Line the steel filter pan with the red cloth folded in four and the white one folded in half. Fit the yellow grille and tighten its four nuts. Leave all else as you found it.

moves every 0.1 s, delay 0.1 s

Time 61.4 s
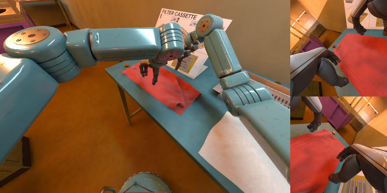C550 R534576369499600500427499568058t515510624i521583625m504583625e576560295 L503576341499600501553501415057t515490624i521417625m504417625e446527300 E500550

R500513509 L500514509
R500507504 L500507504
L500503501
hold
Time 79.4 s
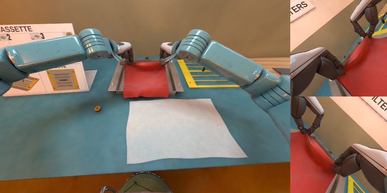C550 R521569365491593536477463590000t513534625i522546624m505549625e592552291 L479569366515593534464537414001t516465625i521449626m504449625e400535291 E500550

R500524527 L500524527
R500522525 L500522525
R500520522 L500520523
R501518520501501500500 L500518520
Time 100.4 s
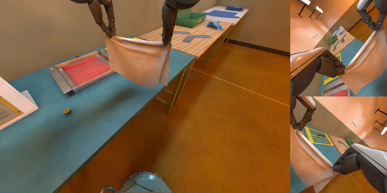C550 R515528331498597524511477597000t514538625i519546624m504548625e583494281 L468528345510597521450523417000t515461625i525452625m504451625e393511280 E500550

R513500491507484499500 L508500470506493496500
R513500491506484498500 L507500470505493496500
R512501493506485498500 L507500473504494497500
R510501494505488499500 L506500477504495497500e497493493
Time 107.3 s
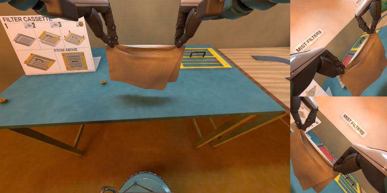C550 R523528326490593537476462589000t514538625i518547624m504548626e605504273 L474528326514593535465538414000t515461625i525452625m504451625e387509274 E500550

hold
hold
hold
R500500500 L500500500
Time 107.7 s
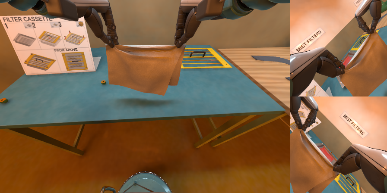C550 R523528326490593537476462589000t514538625i518547624m504548626e605504273 L474528326514593535465538414000t515461625i525452625m504451625e387509274 E500550

hold
hold
hold
hold
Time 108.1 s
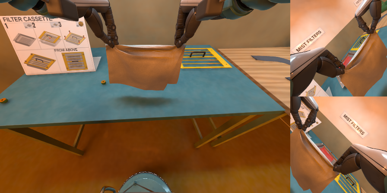C550 R523528325490593537476462589000t514538625i518547624m504548626e605504273 L474528326514593535465538414000t515461625i525452625m504451625e387509274 E500550

hold
hold
hold
R501501497 L500501497
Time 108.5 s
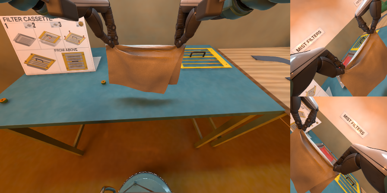C550 R523528325490593537476462589000t514538625i518547624m504548626e605504273 L474528326514593535465538414000t515461625i525452625m504451625e387509274 E500550

R501502493499500500500 L500502493499500501500
R501504487497499499500 L500504486497500501500
R501506481496499499500 L501506481496501501500
R502509477495499498500 L501508477496501502500
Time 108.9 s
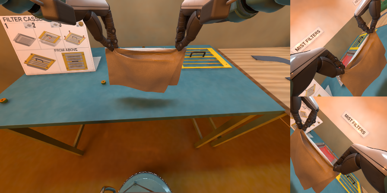C550 R523529321490594534475465590000t514538625i518547624m504548626e606504273 L474530322514594532464535413000t515461625i525452625m504451625e387508273 E500550

R502511477495499498500 L501511476496501502500
R502515482496499499500 L501514481496501501500
R501519489 L500519489
R501524500500499500500 L499524500500500500500
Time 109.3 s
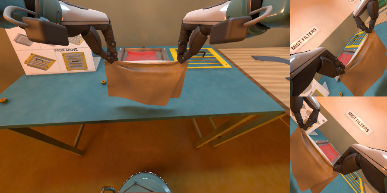C550 R523535313491595529473470592000t514538625i518547624m504548626e607504271 L474535313512595527462530412000t515461625i525452625m504451625e386508273 E500550

R500527508502499500500e503511505 L499527508502500499500e496513502
R500529515503500501500 L499529515503500499500
R499529519504500501500 L498530519503500499500
R499531523504500501500 L498530523503500499500
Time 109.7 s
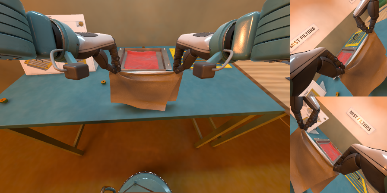C550 R523546317490594532473467590000t514538625i518547624m504548625e608509273 L474546317513594530463533413000t515461625i525452625m504451625e385513274 E500550

R499530525 L497530525503500499500
R499529526 L498529526
R499528527501500500500e496516510 L498528527e501517506
R499528528500500500500e495514509 L498528528e502514506
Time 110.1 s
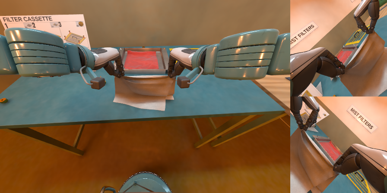C550 R523558327490593534473464589000t514538625i518547624m504548625e608518278 L474558327514593533463536414000t515461625i525452625m504451625e385522277 E500550

R499527529 L497527529499500500500
R499527529 L497527530
R499526530500501500500 L498526530
R499525530501501500500 L498525530501499500500
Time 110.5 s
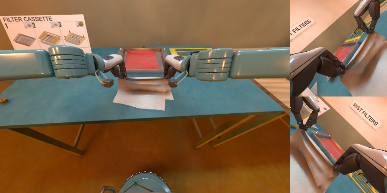C550 R522569339490594534473465590000t514538625i518547624m504548625e605524282 L473570339514594532463535414000t515461625i525452625m504451625e386528280 E500550

R498525530502501500500e490514510 L497525530502499500500
R499523529502501500500e490512509 L498524529502499500500
R499521528e491512508 L498521527502499499500
R499518526e490512508 L498518525
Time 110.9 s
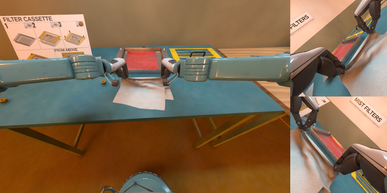C550 R521579351490593535475463590000t514538625i518547624m504548625e601530286 L472579351514593534464536414000t515461625i525452625m504451625e390535284 E500550

R499516524501500500500e490510507 L497516523
R499513520e491508506 L498513521
R500510517e492506505 L498511517
R500508512 L498508512
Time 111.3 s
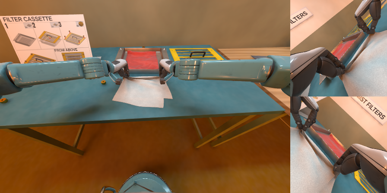C550 R521585360490593536475463589000t513538625i518547624m504548625e597534289 L472585361515593534465537414000t515461625i525452625m504451625e393538286 E500550

R500505508 L499504508
L499502504
hold
hold
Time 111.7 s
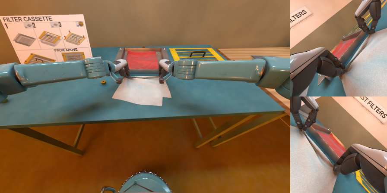C550 R521587363490593536475463589000t514538625i518547624m504548625e595536290 L471587363515593534465537414000t515461625i525452625m504451625e394539287 E500550

hold
Rt503518493i502490496m501496497 Lt501481493i495510496m500504498
Rt502506497i503501500m500505499 Lt501494497i496501499m500495500
Rt502493499i503515501m500515500 Lt500508499i497486501m500485500
Rt502487500i501519501m500520502 Lt500513499i499485500m500484500
Rt501488501i501517500m500514501 L501500500t501515500i499481499m500486500
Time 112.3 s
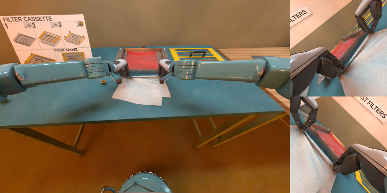C550 R521587363490593536475463589000t514538624i521550625m504553625e596536290 L471587363514593535465537414000t514461624i522448626m504445625e394540287 E500550

Ri500510500 Lt500508501i499490500m500494501
Li499496500
hold
hold
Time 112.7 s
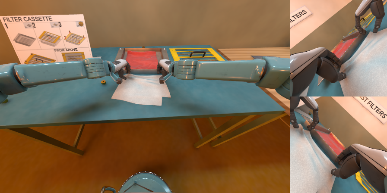C550 R521587363490593536475463589026t515526625i521567625m504567626e596536290 L471587363515593535465538414027t515474625i521432625m504432626e394540287 E500550

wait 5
R500499501 L500499500
R500497501 L500497500
R500493500 L500493500
R500488498 L499488499
R502483495499500500500 L499483495499500501500e499484499
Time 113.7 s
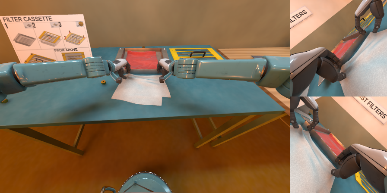C550 R521585363490593536475463589026t515526625i521567625m504567626e596535290 L471586363515593535465537414026t515474625i521432625m504432626e394539287 E500550

R503478490497499499500 L499477490497501501500
R505473483495499498500 L498472483495502502500
R507469475493498498500e512473488 L496469476493502503500
R508468472492498498500e513473486 L495469472493502503500
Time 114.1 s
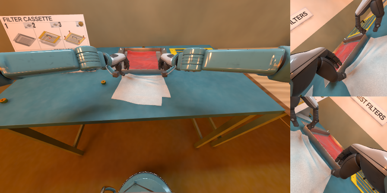C550 R522577359491594532473466590026t515526625i521567625m504567626e598528288 L471576359513594531463534413026t515474625i521432625m504432626e392531286 E500550

R508471473492498498500e511475486 L496472473493503503500
R506478478494498498500 L496478478494502503500
R504485485496498498500 L498485485495501502500
R502492492497499499500 L499492492497501501500
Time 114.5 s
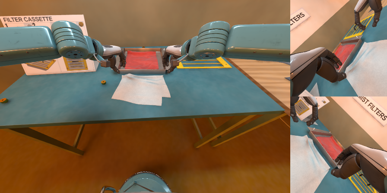C550 R525565348492597522470476592026t515526625i521567625m504567626e603519283 L469565348510597521459524412026t515474625i521432625m504432626e389522281 E500550

hold
L500499500
hold
hold
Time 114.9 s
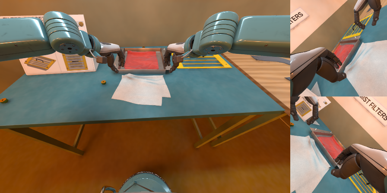C550 R526563345493598520469479593026t515526625i521567625m504567626e603517282 L468563346509598519458521412026t515474625i521432625m504432626e389521280 E500550

hold
hold
R501500501 L500500501
hold
L500500501
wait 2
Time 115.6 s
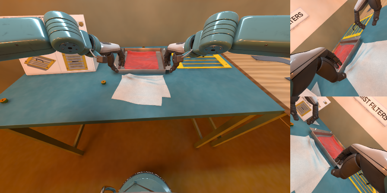C550 R526563346493598520469479593026t515526625i521567625m504567626e603517282 L468563346509598519458521412026t515474625i521432625m504432626e389521281 E500550

R498502498500498499500t500498500i500502500m500502500 L499501499t500501500i500499500m500498500
R496504495499495499500t500493500i500507500m500507500 L498504498499499501500t500507500i500493500m500493500
R493507490498491499500t500487500i500513500m500512500 L497507496498498501500t500512500i500487500m500488500
R492510487498488498500t500487500i500513500m500513500 L496510494497498501500i500489500
R489513483497485497500 L495513492496497501500
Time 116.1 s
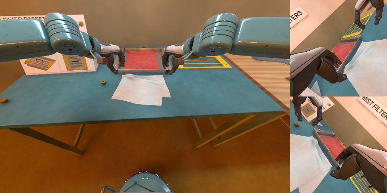C550 R524564343493598518462481590039t515520625i521574626m504574626e604518282 L468564345508598518459519411039t515480625i521426625m504426626e389521281 E500550

R487515481497482497500 L494515491496497502500
R486516480497481497500 L494516492496497502500
R486516480496481497500e497502503 L494516492495497502500
R485515480496481497500e495501504 L494515491495497501500e499500499
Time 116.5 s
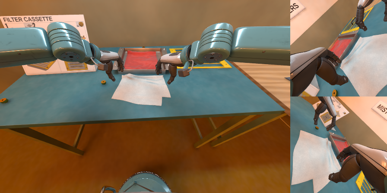C550 R519571335494599512440486579056t515512625i521582626m504583626e604520282 L465570342505599512463514408051t515486625i521420625m504420626e387523280 E500550

R486514480496481497500e495504505 L494515491496496501500
R486515479496481497500e494505506 L494515491496496502500
R486515480497482497500e492504507 L494516492496497502500
R487514482497483497500 L495513493496497501500
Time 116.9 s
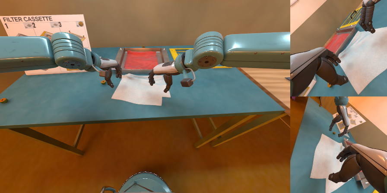C550 R513577326496600505420494559056t515511625i521582625m504583626e602521284 L462577337503600506468507406051t515486625i521420625m504420626e387523280 E500550

R489512484497486498500 L495511493497497501500
R492508489498490499500 L497508495498498501500
R495505493499493499500 L498506497498499501500
R498503497
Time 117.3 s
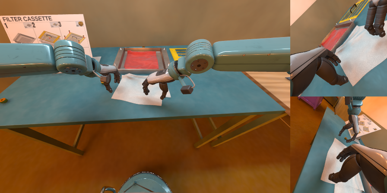C550 R508582319499600501409498541056t515511625i521582625m504583626e599523287 L460581334501600502471502404051t515486625i521420625m504420626e386525279 E500550

hold
R500500500
hold
R500500500 L500501500
R500503500 L500503500
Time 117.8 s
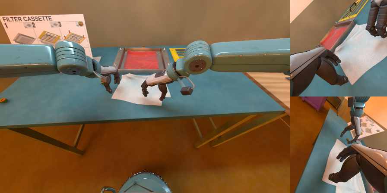C550 R508582318499600501408499539056t515511625i521582626m504583626e599524287 L460582334500600501471501404051t515486625i521420625m504420626e386525280 E500550

R500507500 L500507500
R500512500 L500512500
R500516500 L500516500
R500516500 L500516500
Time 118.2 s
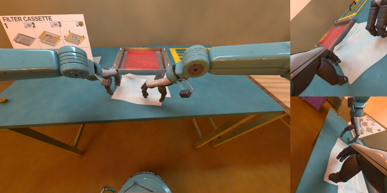C550 R508586318499600501408499539056t515511625i521582625m504583626e598525287 L460586334500600501471501404051t515486625i521420625m504420626e386526280 E500550

R500513500 L500513500
R500509500 L500509500
R500505500
L500503500m500499500
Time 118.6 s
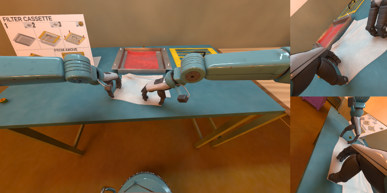C550 R508591319499600501408499539056t515511625i521582625m504583626e598528288 L460590334500600501471501404051t515486625i521420625m504420625e387529281 E500550

L500503500t500501499
Lt501501499
hold
Rt501504500i500497500m500497500 Lt501497500i500503500m500502500
Rt500506500i500495500m500495500 Lt500495500i500505500m500505500
Ri500495500m500495500
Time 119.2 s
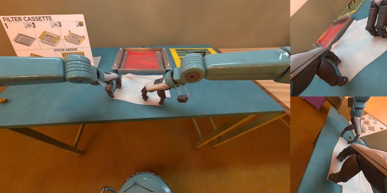C550 R508591319499600501408499539055t515512625i521581626m504581626e598528288 L460591334500600501471501404050t515486624i521421625m504421625e387529281 E500550

Ri500495500m500495500 Lt500495500i500505500m500505500
Rt501504500i500495500m500494500 Li500505500m500504500
Rt501505500i500495500m500495500 Lt500496500i500505500m500504500
Ri500494500m500494500 L499502500i500505500m500504500
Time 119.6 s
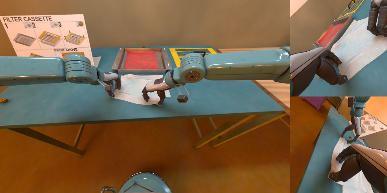C550 R508591319499600501408499539045t515515625i521574626m504575626e598528288 L460591334500600501471501404039t515482624i521427625m504427625e387529281 E500550

Rt500505500i500494500m500494500 Lt500496500i500505500m500504500
Rt500505500i500494500m500494500 Li500505500m500504500
Rt500506500i500494500m500494500 Lt500496500i500505500m500504500
Rt500506500i500494500m500494500 Li500505500m500504500
